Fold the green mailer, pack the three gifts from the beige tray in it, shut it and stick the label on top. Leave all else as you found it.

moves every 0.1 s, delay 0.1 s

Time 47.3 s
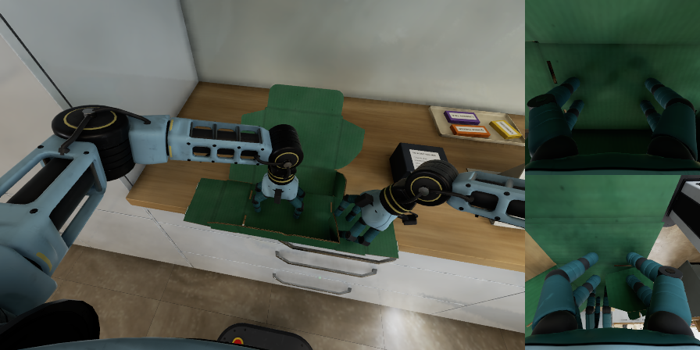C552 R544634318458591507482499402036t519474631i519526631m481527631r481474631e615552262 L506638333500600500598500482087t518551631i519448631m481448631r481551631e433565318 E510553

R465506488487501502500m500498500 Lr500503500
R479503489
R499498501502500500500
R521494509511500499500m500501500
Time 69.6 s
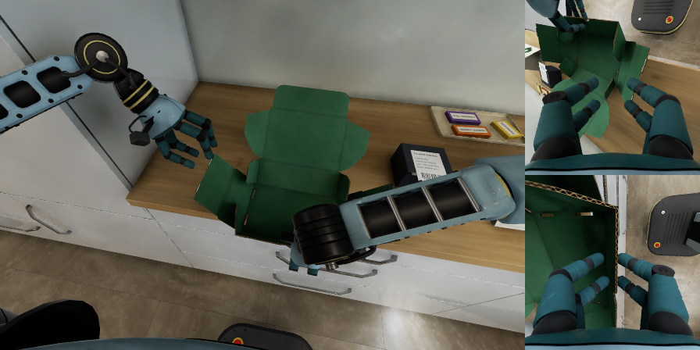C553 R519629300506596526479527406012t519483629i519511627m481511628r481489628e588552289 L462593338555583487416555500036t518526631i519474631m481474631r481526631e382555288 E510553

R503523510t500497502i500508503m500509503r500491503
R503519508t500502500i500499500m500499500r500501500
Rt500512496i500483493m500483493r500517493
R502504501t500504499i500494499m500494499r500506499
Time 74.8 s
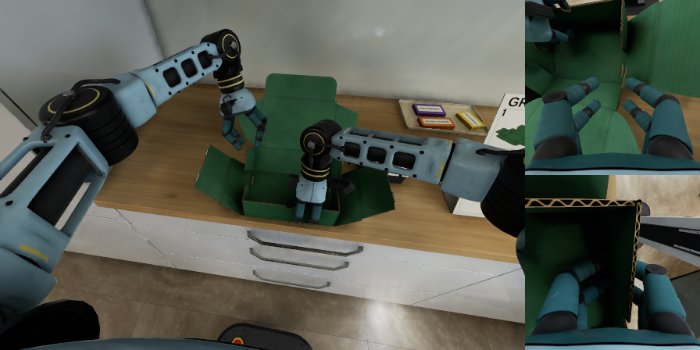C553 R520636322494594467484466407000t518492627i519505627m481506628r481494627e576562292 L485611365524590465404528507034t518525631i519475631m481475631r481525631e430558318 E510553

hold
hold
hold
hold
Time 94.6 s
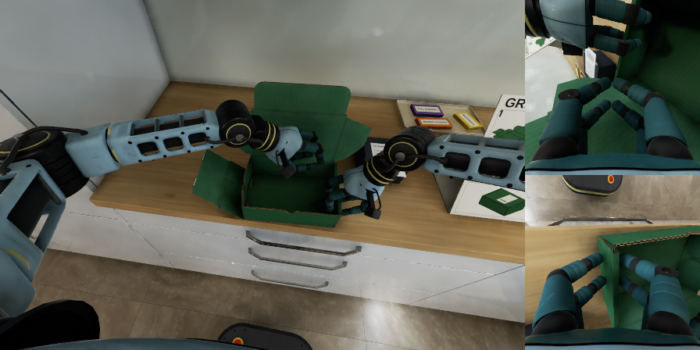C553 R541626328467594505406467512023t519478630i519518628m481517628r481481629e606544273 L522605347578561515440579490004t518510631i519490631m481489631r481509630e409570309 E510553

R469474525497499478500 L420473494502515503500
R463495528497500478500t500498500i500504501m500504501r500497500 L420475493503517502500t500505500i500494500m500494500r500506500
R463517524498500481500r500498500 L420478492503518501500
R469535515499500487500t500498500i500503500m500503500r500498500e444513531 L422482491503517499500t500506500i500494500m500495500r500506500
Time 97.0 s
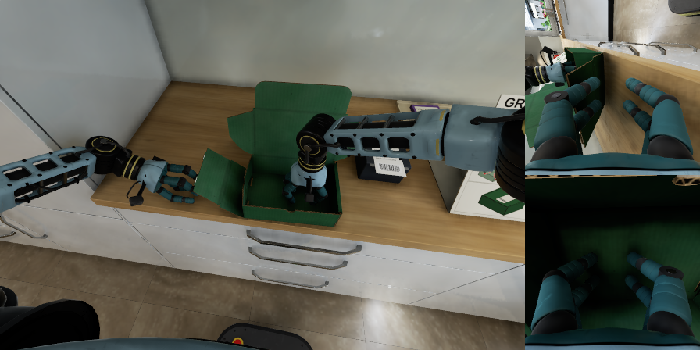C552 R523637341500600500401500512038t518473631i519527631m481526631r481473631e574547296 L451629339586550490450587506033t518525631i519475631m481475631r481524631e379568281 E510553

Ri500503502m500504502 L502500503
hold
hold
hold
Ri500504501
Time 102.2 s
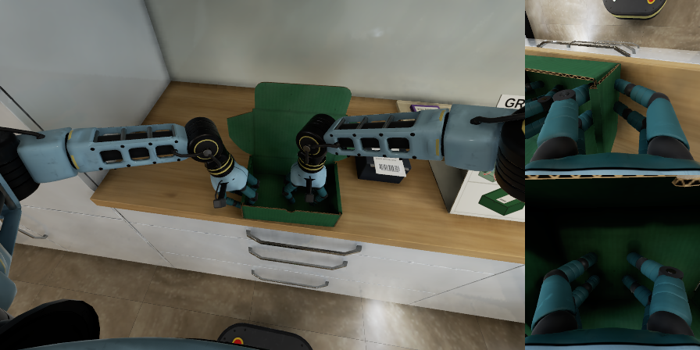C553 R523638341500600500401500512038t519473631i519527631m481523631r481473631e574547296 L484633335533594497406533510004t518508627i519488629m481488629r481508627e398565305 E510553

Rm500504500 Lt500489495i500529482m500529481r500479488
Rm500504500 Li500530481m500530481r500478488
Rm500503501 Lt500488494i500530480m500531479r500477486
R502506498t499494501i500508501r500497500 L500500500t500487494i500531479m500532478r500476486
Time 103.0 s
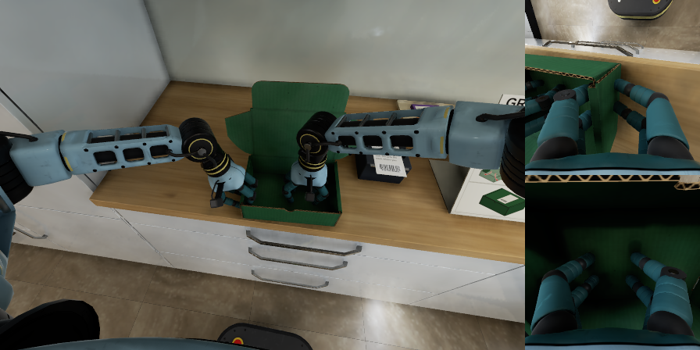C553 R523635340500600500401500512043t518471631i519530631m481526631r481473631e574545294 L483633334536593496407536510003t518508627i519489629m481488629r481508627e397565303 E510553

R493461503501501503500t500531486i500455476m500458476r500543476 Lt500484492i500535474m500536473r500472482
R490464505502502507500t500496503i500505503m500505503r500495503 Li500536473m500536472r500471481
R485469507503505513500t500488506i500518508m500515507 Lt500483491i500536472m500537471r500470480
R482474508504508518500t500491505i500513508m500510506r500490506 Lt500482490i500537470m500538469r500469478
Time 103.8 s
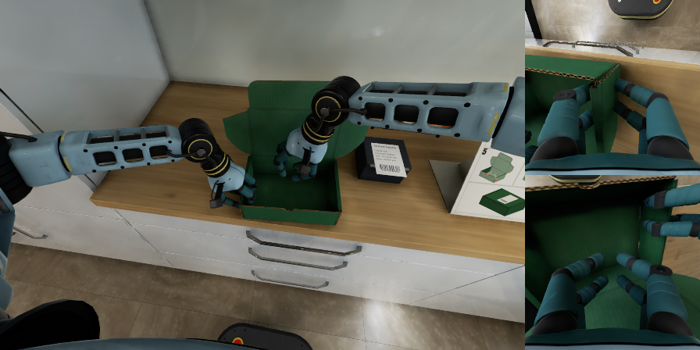C553 R511614346470595511409468525014t518484631i519514630m481514630r481486630e582540290 L483633334536593496407536510003t518508627i519489629m481489629r481508627e397565303 E510553

R470491510508511529500t500502500i500499501m500499501r500501501
R469495509509508529500t500504501i500497501m500497501r500503501
R468499509510505528500i500500502m500500502r500500502
R465506508510503526500t500504501i500497501m500497501r500503501 Lt500489495i500526484m500526484r500480489
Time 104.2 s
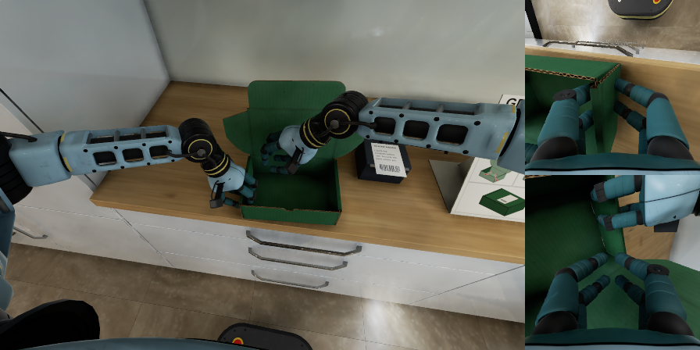C553 R500611350443578525428438530008t518487631i519511631m481511631r481489631e587545289 L483633334536593496407536510003t518508627i519489629m481489629r481508627e397565303 E510553

R458513508510502525500t500506500i500495500m500495500r500505500 Lt500498499i500505498m500505498r500496498
R459518506509501522500t500506500i500495500m500495500r500505500 Lt500501500i500499500m500499500r500501500
R472517504507501514500t500503499i500497499m500497499r500503499
R487515500504500507500t500511495i500483492m500483492r500517492
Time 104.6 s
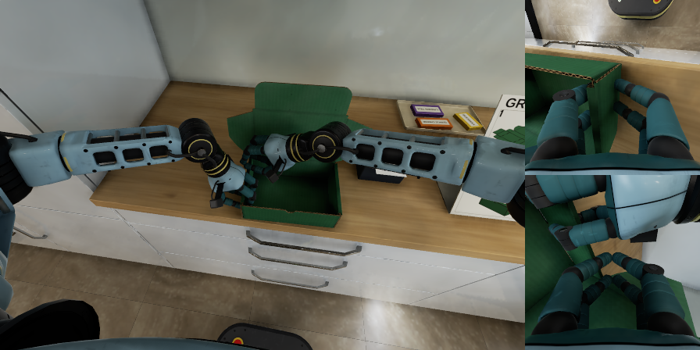C553 R486615353424557533448418523000t518493632i519507631m481507631r481493631e586558290 L483633334536593496407536510007t518509627i519486630m481486630r481509627e397565303 E510553

R497514498t500522487i500468479m500468479r500532479
R500513498t500527481i500461468m500461468r500539468 L501500499i500503499m500503499
R500512499t500521487i500469478m500469478r500531478 Lt500499500i500504499m500504499r500499500
R500513499t500513492i500477485m500478485r500522485
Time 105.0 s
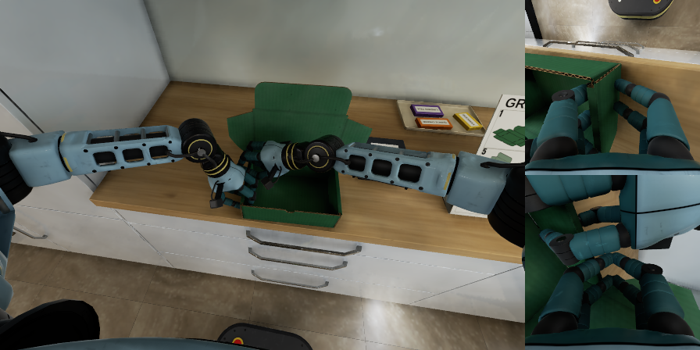C553 R484618354422553534452415521000t518496629i519505631m481505630r481495630e584565290 L483633334536593496407536510007t518510627i519486630m481486630r481509627e397565303 E510553

Rt500505497i500486492m500487492r500513492 Li500504498m500504498
R499511499t500511493i500475484m500478485r500522485 Li500504498m500504498
Rt500520486i500461468m500463470r500535471 Lm500505498
Rt500523483i500456461m500459463r500538465 Lt500498499i500505498m500505498r500498499
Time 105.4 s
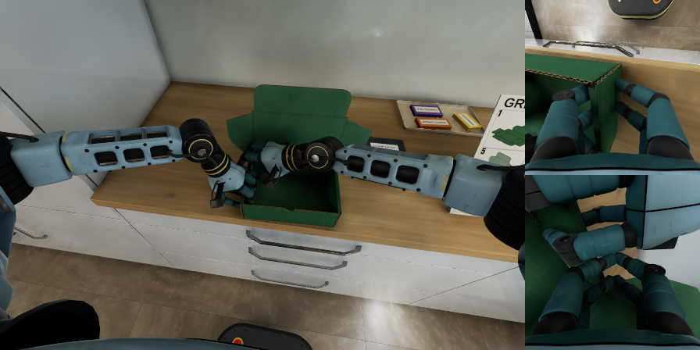C553 R484620354422553534452415522000t518499627i519508631m481506630r481497629e584567290 L483633335536593496407536510007t518510627i519487630m481487630r481510627e397566304 E510553

Ri500456462 Lr500497499
hold
R499508499t500521485r500537466
Rm500458464r500538466 Lt500497499m500506497
R499510499 Li500506497
R499512499 Lr500496499
R499514499t500521485i500455461m500458463 Lm500506497
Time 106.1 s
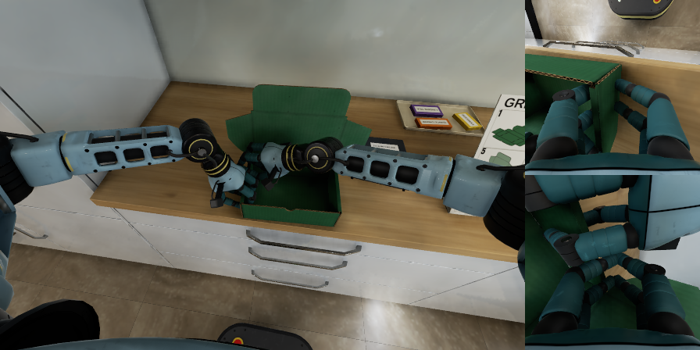C553 R484620354422553534451415521000t518501626i519509631m481507631r481498629e583567290 L483633335536593496407536510006t518510627i519487629m481487629r481510627e397566304 E510553

R499515499
R499516499 L500500500500500499500i500506497
Lt501496499m500507497
Rr500536467 Lr500495498
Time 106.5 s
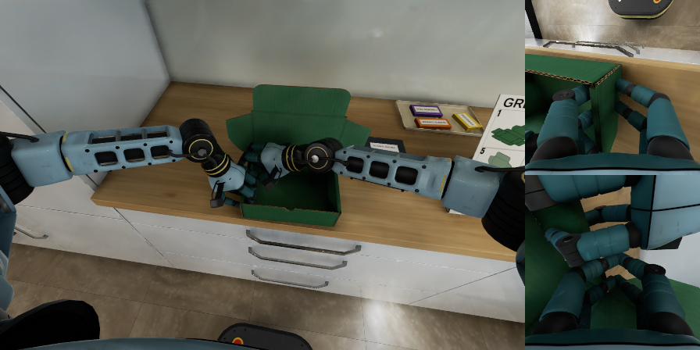C552 R484620355422553534452415521000t518503626i519509632m481508631r481499628e583567290 L483634335536593497407536510006t518510627i519488629m481487629r481510627e397566304 E510553

Rm500456462 Li500507497
Rt500519486
Rm500456461 Lt500496499r500495498
Lm500508497
Lr500494498
hold
R498516499 Li500508497
R498517499 Lt500495499
Lt500495498m500509497
hold
Lr500493497
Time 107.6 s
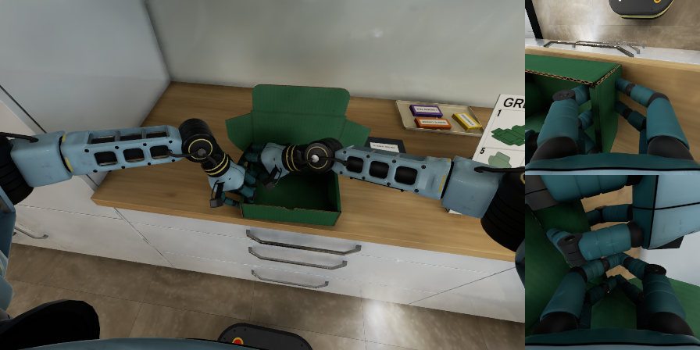C552 R484621355422553534452415522000t518504626i519510632m481509632r481501628e583568291 L483633335536593497407537510006t518509628i519488629m481487630r481509627e397566304 E510553

Rr500534468 Li500509496m500509496
hold
Ri500453460
Rr500534469
R498515500 Lt500498498i500506496m500506496r500496497
R498504499 Lt500505500i500500498m500500497r500502500
R499489499i500454462 Lt500508502i500497499m500498498r500506502
R508481497499500494500t500513490i500458469m500461469r500528477 Lt500511503i500495500m500496499r500509503
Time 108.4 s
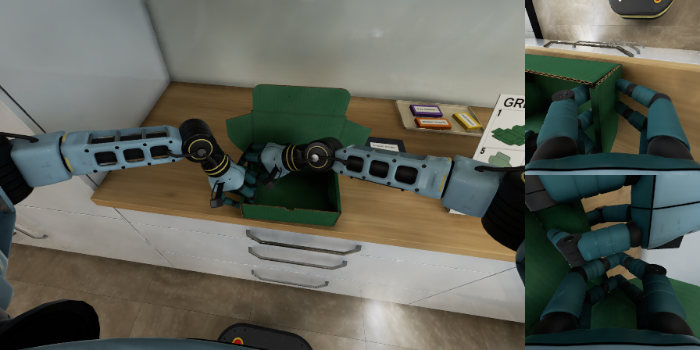C553 R484620354423554533451416523000t518503626i519510632m481509632r481501627e583567290 L484633335537593496407537510009t518512627i519487628m481487629r481511627e397566304 E510553

R520477494496500487500t500502498i500477487m500478487r500511493 L499498500t500509503i500493501m500494501r500511503
R532479489493500480500t500489503i500501498m500500498r500490503 L500480497501501502500i500492502m500493502r500509502
R538484487491499477500t500491503i500503500m500502499r500489504 L500457497502502504500t500503501i500493502m500493502
R540490488491497474500t500488502i500509500m500507499r500485503 L494445499505509503500t500502501i500495502m500495502
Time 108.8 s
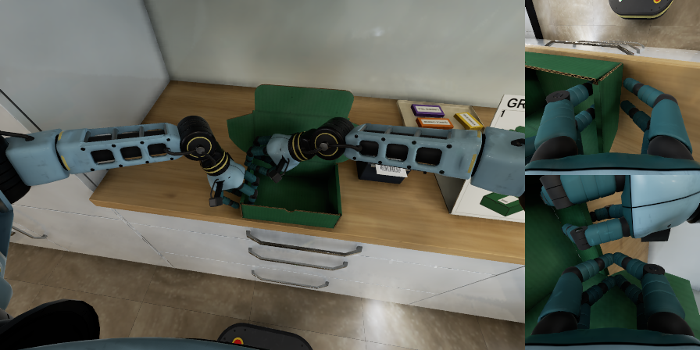C553 R492614351432567530439426527000t518494629i519508631m481509631r481496629e586554289 L484630334536593497407536511026t518522631i519480629m481481629r481521630e397565302 E510553

R539495488490494472500t500494502i500506501m500505500r500492502 L486446502508518500500m500496501r500502500
R538501488490491470500t500492500i500509500m500508500r500491500 L478458504511526495500m500498501r500502501
R537506487490488468500t500496500i500504500m500504500r500496500 L473468505513530492500t500501500i500499501m500498501
R536511486491486467500t500493500i500507500m500507500r500493500 L471477505514532490500i500499500
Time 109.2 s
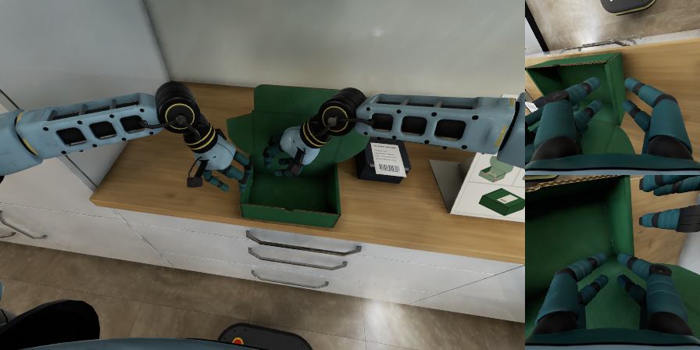C553 R505613347456588518417452528016t518484631i519516631m481516631r481485631e586543289 L478613335537593499413535534031t518524631i519476631m481476631r481524631e392558300 E510553

R535515485491485467500t500496500i500504500m500504500r500496500 L472482506515533489500t500502500i500498500m500498500r500502500
R533520485492486471500t500494500i500507500m500507500r500493500 L474486505515533490500
R529526486493489475500t500497500i500504500m500504500r500496500 L477489505516533490500t500502500i500498500m500498500r500502500
R524533488496492483500t500494500i500506500m500506500r500494500 L479491505518532491500
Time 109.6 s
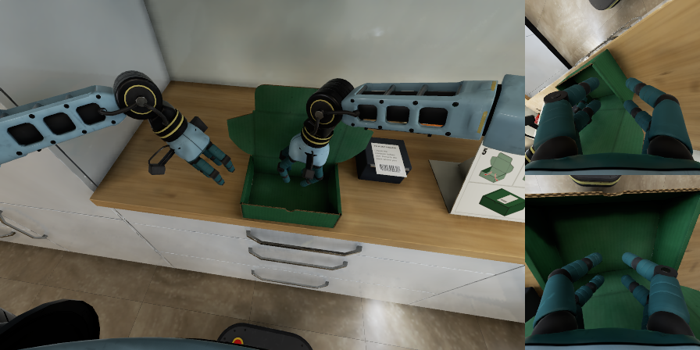C553 R518619343488599504402487516028t518478631i519522631m481522631r481478631e579539292 L469606338548588498438535570034t518525631i519475631m481475631r481525631e384557291 E510553

R519539489498496490500t500496500 L481493505519531491500t500502500i500498500m500498500r500502500
R512538491499498495500 L483494504520531491500
R506532494i500502500m500502500r500498500 L485495504520530492500t500502500i500497500m500498500r500502500
R503527497 L486496504521530492500i500498500r500502500
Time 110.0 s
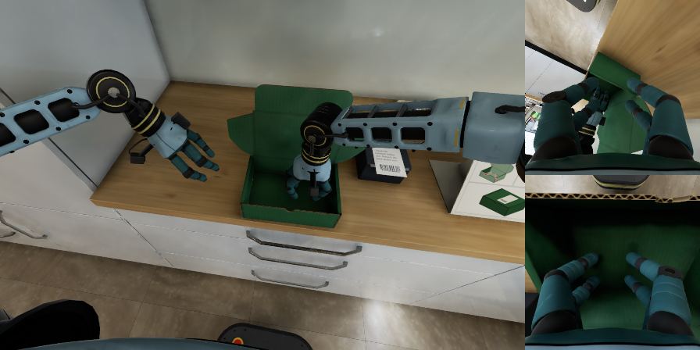C553 R524632339500600500401500511037t518473631i519526631m481526631r481474631e576542293 L462604339557582498473521594038t518527631i519473631m481473631r481527631e380557285 E510553

R501524499r500499500 L487498504522530492500t500503500i500497500m500497500r500503500
R501518499 L489498506523529492500
L491499508523529492500t500503500i500497500m500497500r500503500
L495501516523529492500i500498500e503502506
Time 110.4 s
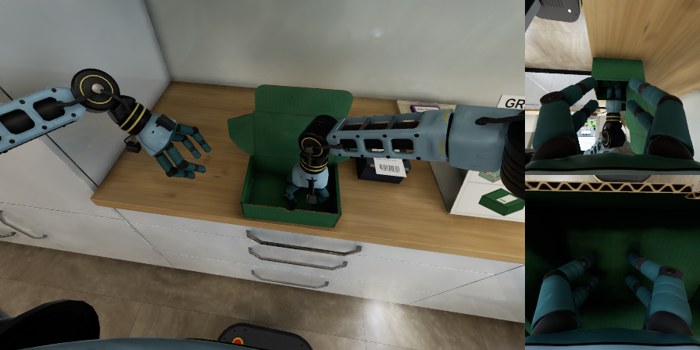C553 R524638340500600501401500510037t518473631i519527631m481526631r481473631e575547295 L458603342564577497509496600043t518530631i519470631m481470631r481530631e378557282 E510553

L498503524522529492500i500498500m500498500r500502500
Rt500500501m500502501 L504503536521527493500
Ri500502501 L511504548520524494500
L518505557516518496500
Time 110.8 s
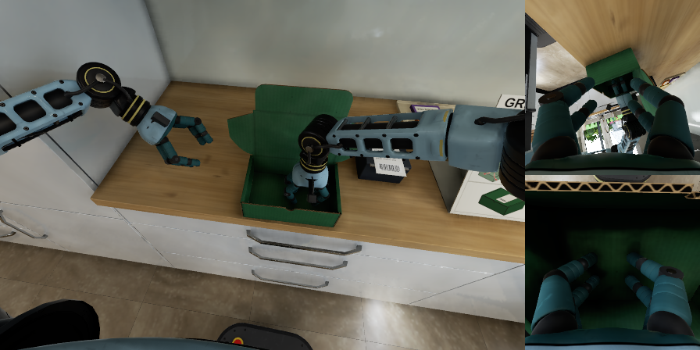C553 R524637340500600500401500510037t518473631i519526630m481526631r481473631e575547296 L458603351569572493540469586047t518531631i519469631m481469631r481531631e381558287 E510553

L523507562511512498500
L528508562508507500500
Rm500503501 L533509560507505500500
Rt501499501 L543511541506503500500
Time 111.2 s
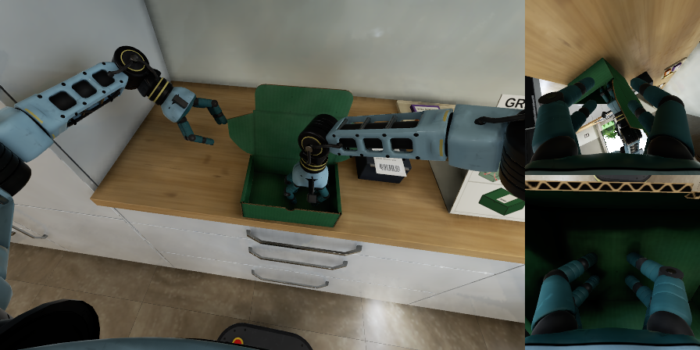C553 R524637340500600500401500510037t518473631i519527631m481526631r481473631e575547295 L465605372571570491552457574047t518531631i519468631m481468631r481532631e397563304 E510553

Ri500503502 L551513518
L543510503502500501500
Rr500499501 L525506499
hold
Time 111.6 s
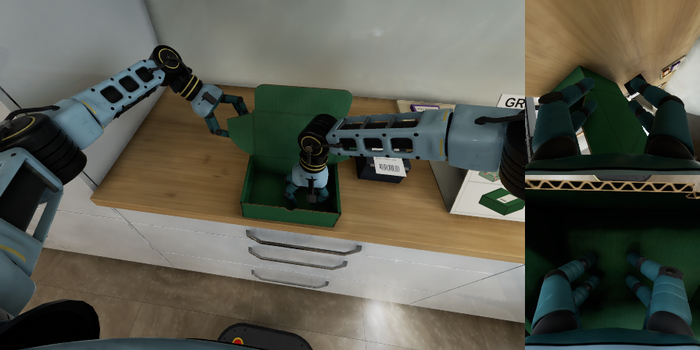C553 R524637340500600500401500510037t519473631i519527631m481527631r481473631e574547295 L479609379570570492554455571047t518532631i519468631m481468631r481532631e412565313 E510553

Rm500504502
Rt500498501
Rm500504501
Ri500504501 L500499496
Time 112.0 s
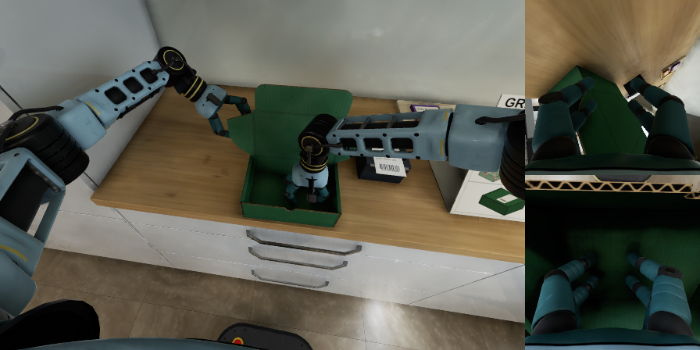C553 R524637340500600500401500510037t519473631i519526631m481526631r481473631e575547295 L481610379570571492553454571047t518532631i519468631m481468631r481532631e413566313 E510553

L499499488500501500500
L498499481500502500500
Ri500504501 L499500476
Rt500498500m500505501 L501500474e478497489
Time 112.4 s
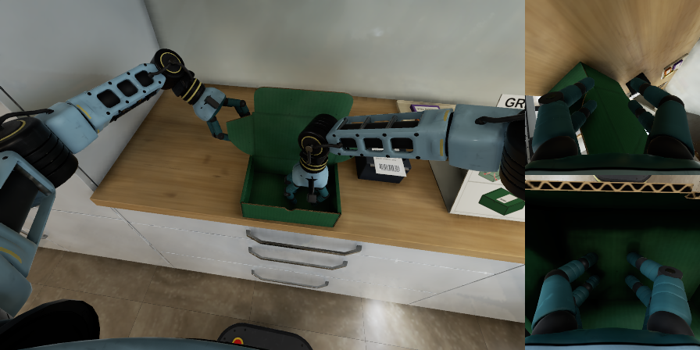C553 R524637340500600500401500510037t519473631i519527631m481527631r481473631e574546295 L480609375570571492554454570047t518532631i519468631m481469631r481532631e409566311 E510553

L504501474
L508501477t500503500i500497500m500495500r500503500
Ri500505501r500499500 L511501481m500493500
L515499486t500503500i500497500m500491501r500503500
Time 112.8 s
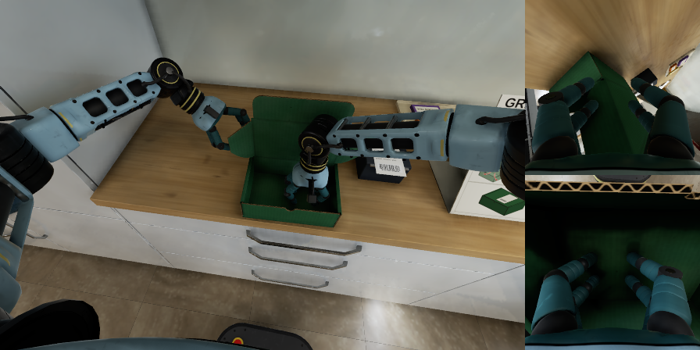C553 R524637340500600500401500510037t519473631i519526631m481526631r481473631e575546295 L481610367570571492554454570049t518533631i519467631m481470631r481533631e402565307 E510553

Rt500498501m500506501 L519498489i500498500m500491501r500502500
L522497492t500499500i500501500m500494501r500499500
L521498494
Rt500497501i500506502 L519498497t500498500i500503500m500502500r500497500
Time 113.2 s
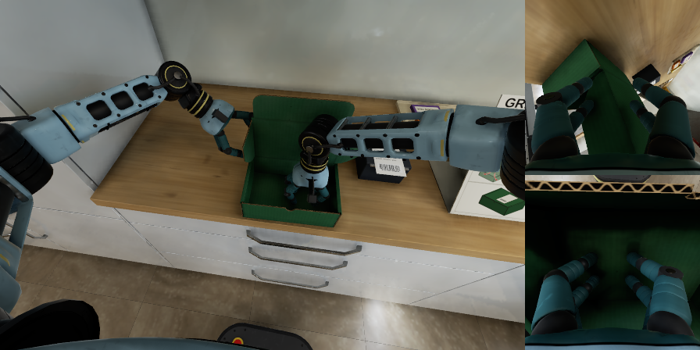C553 R524637340500600500401500510037t519473631i519527631m481527631r481473631e575547295 L487609363570571491555454570052t518534631i519466631m481463631r481534631e402565307 E510553

Rm500506501 L518499499t500490498i500515497m500517497r500485497
L514499501t500489498i500517497m500519497r500483497
L504498502t500495499i500508498m500511498r500492498
L492497503t500506501i500492501m500498500r500506501
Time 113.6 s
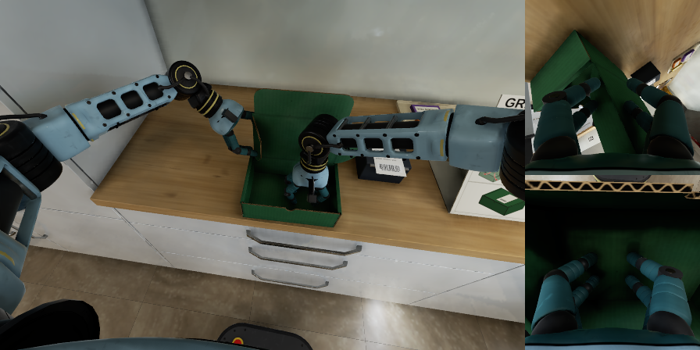C553 R524637340500600500401500510037t519473631i519527631m481527631r481473631e575547295 L492608363570571491555454570030t518525630i519479629m481472630r481524630e405565309 E510553

Rm500507501 L483496504t500511501i500485502m500492501r500512501
Rr500498501 L477496505t500510501i500486502m500491501r500513501
Ri500507501m500506501 L471496507m500493501r500508501
L466496501500499501500t500501500i500498500m500497500r500502500
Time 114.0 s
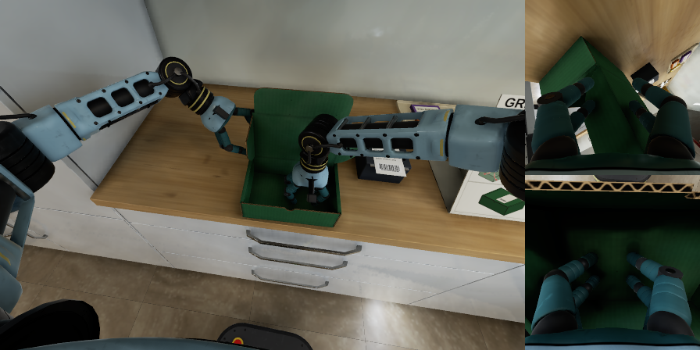C553 R524637340500600500401500510037t519473631i519527631m481528631r481473631e575547295 L486607364570571491555454570052t518535631i519466631m481465631r481534631e403565308 E510553

L460497484499496502500m500501500r500499500
Rm500504501 L458498466497493503500t500498500i500503500m500503500r500497500
Rt500496501 L458497454496489505500t500488498i500518497m500519497r500482497
Ri500507502 L461495451495486506500t500495500i500505500m500505500r500495500
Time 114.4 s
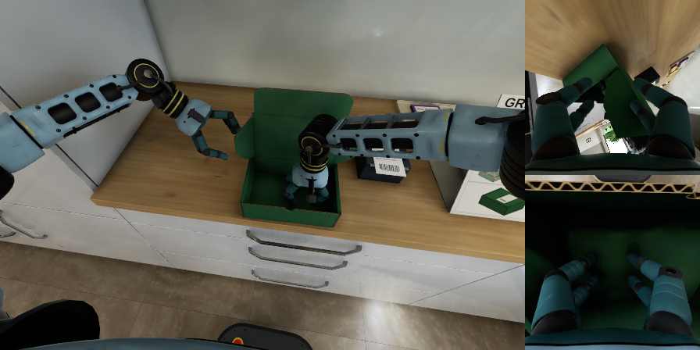C553 R524637340500600500401500510037t519473631i519527631m481529631r481473631e575547295 L472606358569572495551456574052t518534631i519466631m481465631r481534631e392563300 E510553

L468491452493481509500i500504500m500504500r500496500
L476487456492476511500t500491498i500513497m500513497r500487497
L484483460491472513500t500498500i500503500m500503500r500497500
Rm500503502 L490484468492474511500t500500501i500497501m500499501r500502501
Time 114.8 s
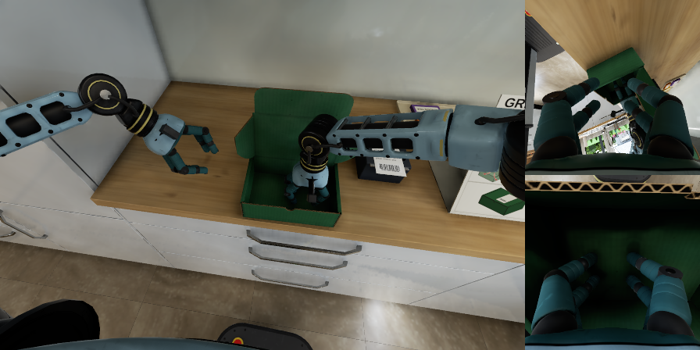C553 R524637340500600500401500510037t519473631i519527631m481528631r481473631e575547295 L461603342561579506535467587030t518525630i519479630m481477630r481522630e378557283 E510553

Ri500508502 L495490481494482507500
Rt501496501 Lm500495501
Rm500503501r500498501
Li500499500
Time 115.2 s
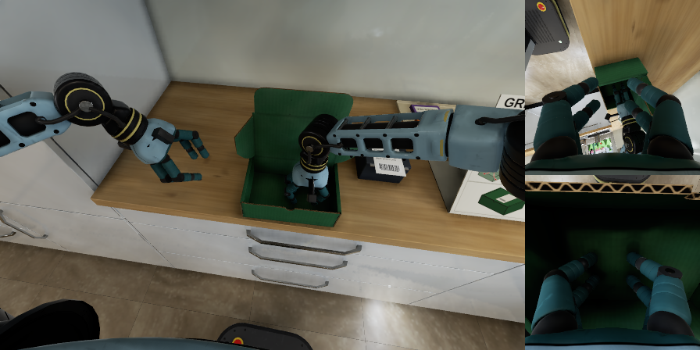C552 R524637341500600501401500510038t519473631i519526631m481528632r481473631e575547296 L458600336552584512519474595038t518528631i519473631m481473631r481527631e375554276 E510553

Rt500496501i500509501
Rt500499501i500504501m500500501r500500501
R500501498499501500500t500504499i500493498m500492498r500508498
R497489498499502500500t500510497i500484495m500483495r500516495
R497465497500500500500t500517495i500474491m500473491r500526491
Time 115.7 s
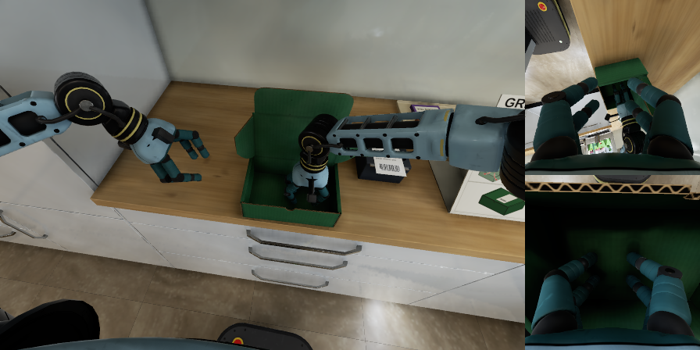C553 R524637340500600500401500511034t519474631i519525631m481526631r481475631e575546295 L458600336552584512519475595039t518528631i519473631m481473631r481527631e375554276 E510553

R499438495501496500500t500500501i500502501m500501501r500498501
R510426486500488500500m500510503e521458484 L501498496
R524427479500480500500t500492503i500514505m500513505r500487505 L501498496
R539437471499471500500
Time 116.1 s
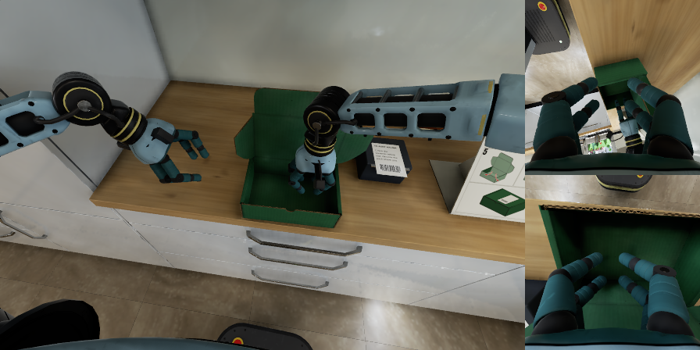C553 R525618337500600501400500503025t519478631i519519630m481519630r481481630e579537291 L458599335552584512519475595039t518528631i519473631m481473631r481527631e375554275 E510553

R551447466499465500500t500501500i500502501r500499501
R559456461499460500500t500501500
R562462458499458499500t500502500i500499500m500499500r500501500
R563467456499457499500
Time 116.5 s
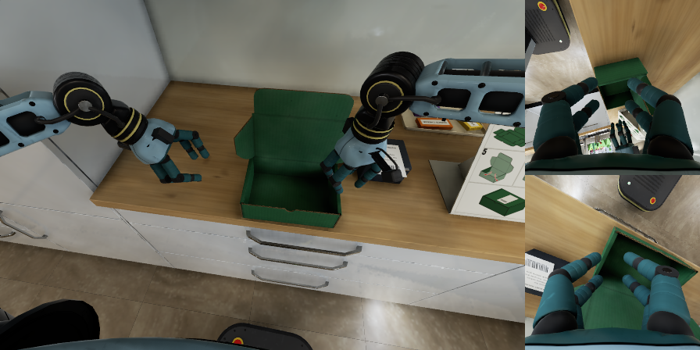C553 R542600326499600502407500462029t519478631i519523631m481523632r481478631e596528278 L458600335552584512519475595039t518528631i519473631m481473631r481527631e374553275 E510553

R562470455499456499500i500498500m500498500r500501500
R562474455498456499500t500501500
R562476456498456498500i500498500m500498500r500501500
R562477456499456498500r500501500
